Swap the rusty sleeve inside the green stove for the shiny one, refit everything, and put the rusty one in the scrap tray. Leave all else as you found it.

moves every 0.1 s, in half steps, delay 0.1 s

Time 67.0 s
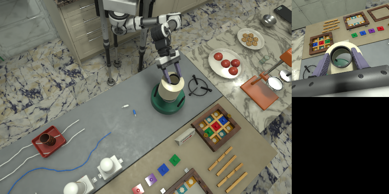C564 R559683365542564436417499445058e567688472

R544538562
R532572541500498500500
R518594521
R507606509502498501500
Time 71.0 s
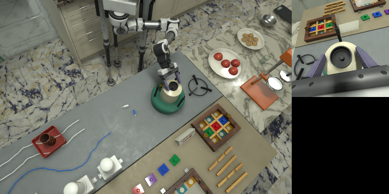C564 R568726377544564437418499442080e573717493

R505450504500498500460
R523446512500492500460
R550458521500486500460
R577482533500478500500
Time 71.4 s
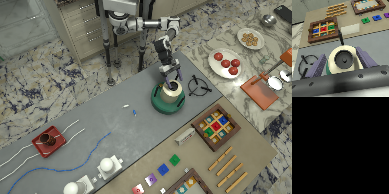C564 R570718378546564438420500440080e573712493

R595506543502470501462
R603518546502468501500
R603522546500468500500
R603526546500468500500
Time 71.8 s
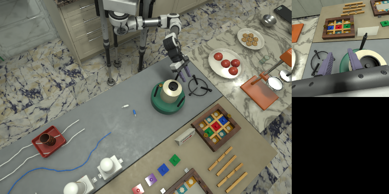C564 R589717386556565449433500426036e572712499

R601530545501470503500
R595538543502470501500
R589548541500472500500
R580564538500474500500
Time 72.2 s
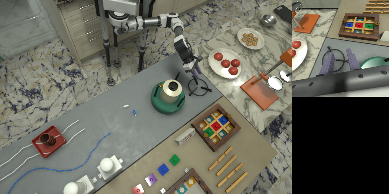C564 R610724396566566463451500413034e572715503

R570576535502478501500
R555588525500482500500
R540598518500488500500
R524604510500492500500
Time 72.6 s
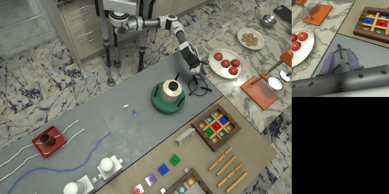C564 R625740403570566475467500406034e571722505

R513598506
R504580501e490556503
R500556500e490554499
R498528499e494532500
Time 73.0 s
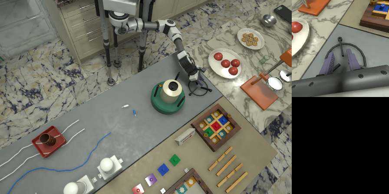C564 R629760405571566477470500405034e570734506

Re498510499
hold
hold
R512514496
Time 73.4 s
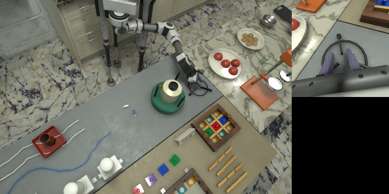C564 R629763405571566477470500405034e569738505

R523526493
R530534491
R530536491
R525530494
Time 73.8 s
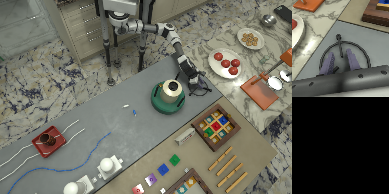C564 R633768403571566477470500405034e569740504

R518522496
R510510497
hold
hold
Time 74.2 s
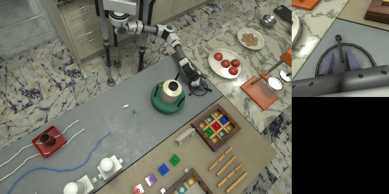C564 R637773402571566477470500405034e569742502

R499500502500498500466
hold
hold
hold
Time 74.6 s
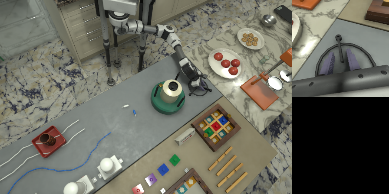C564 R637773402571566478470500404026e569742501

hold
hold
hold
hold
R500472500
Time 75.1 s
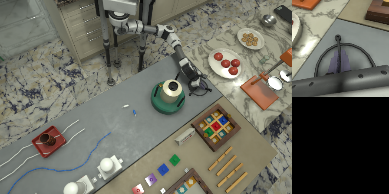C564 R637773402572566478471500404006e569742501

R500442500
R499410497500502500500
R492392497
R484386492500504500500
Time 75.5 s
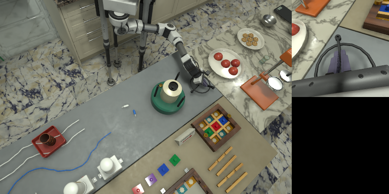C564 R637760402571566477470500405006e570737501

R475388487500508500500
R463394479500512500500
R452400475500514500500
R439408468500516500500
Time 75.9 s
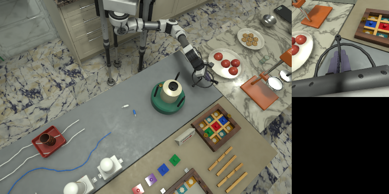C564 R630736399570566473464500407006e572725500

R431416466500520500500
R423424461500522500500
R419432459500524500500e501462485
R414438455500526500500e500460483
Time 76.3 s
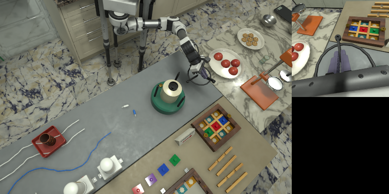C564 R615719391565566463450500413006e573716496

R410442454500526500500e500468477
R408446453500526500500
R406446453500528500500
R406448455499528502500
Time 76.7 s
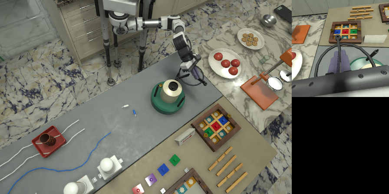C564 R596707381557566451434500425006e573709491

R406456455499528502500
R413482457500526500500
R426512464500522500500
R455550478500512500500
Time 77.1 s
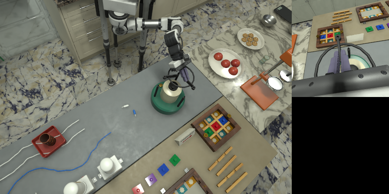C564 R576701372546566440421500439006e572705483

R482574492500506500500
R496568499
R500546500
R499522502
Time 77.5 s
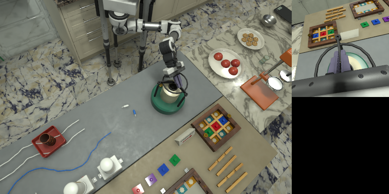C564 R572714370543566438418500443006e573712483

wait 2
R500498500
hold
R500502500
R499504502502500501500
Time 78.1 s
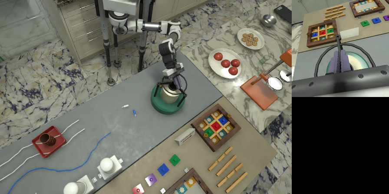C564 R572716370543566438418500443006e573714484

R499506502
R500508500
R500510500
R499508502
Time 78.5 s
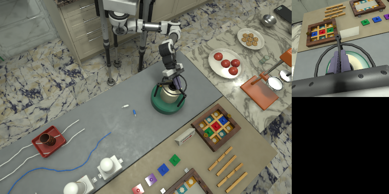C564 R572718370543566439418500443006e573715484

R497510501
R500510500
R500508500
R500508500
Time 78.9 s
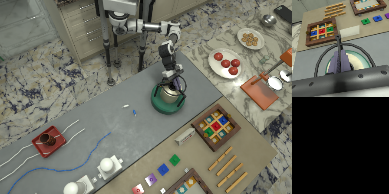C564 R572720370543566439418500443006e573716484

R497508501
R497508501
R500506500
R500498500
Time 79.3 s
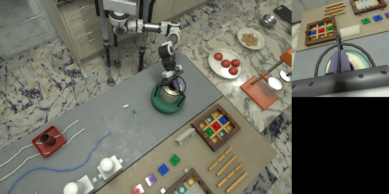C564 R572721370543566439418500443006e573717485

hold
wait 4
R500500500500500500528
hold
hold
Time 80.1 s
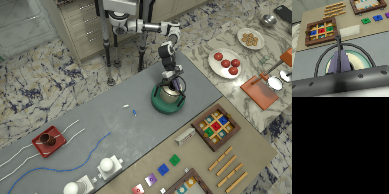C564 R572721370543566439418500443006e573717485

hold
hold
hold
R497494501
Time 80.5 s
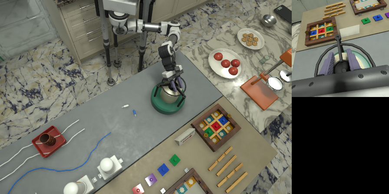C564 R572721370543566439418500443034e573717485

R494476506
R488456517
R479440529
R472430539500500500540
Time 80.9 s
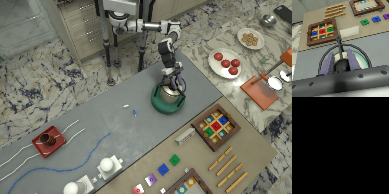C564 R570715372543566439418500443034e573714485

R467432548
R467442548
R474458538
R483474524
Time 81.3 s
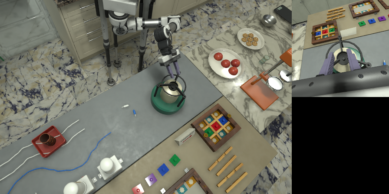C564 R564701382543566439418500443041e572706489

R494488511
hold
R500500500
hold
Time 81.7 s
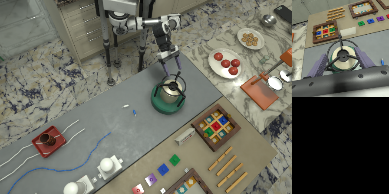C564 R562699384543566439418500443074e572704490

hold
hold
hold
hold
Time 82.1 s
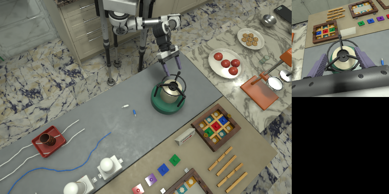C564 R562699384543566439418500443074e572704490

hold
hold
hold
hold
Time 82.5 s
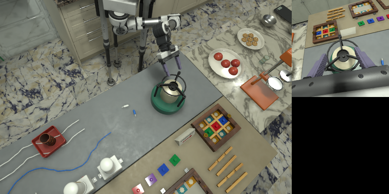C564 R562699384543566439418500443074e572704490

done
